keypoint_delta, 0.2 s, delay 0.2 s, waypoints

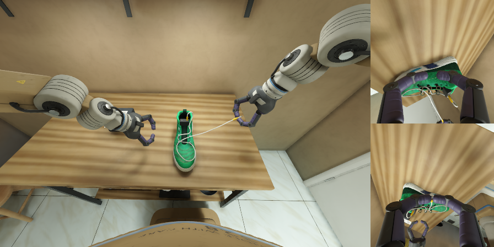R 198 344 330, -33 93 15, 29 25 -92, 1, tips 0 -10 130, 0 8 131. L -131 418 324, 43 82 38, 0 -42 91, 15, tips 0 16 130, 0 -16 131. Base. Head 0 48. Camera 520, 0 75 67, 100 0 0

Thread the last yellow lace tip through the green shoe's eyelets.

R527520528492500487491497496t500506497i500492496 L500500500501502495501498504t500500500i500500500 B500500500 E500499
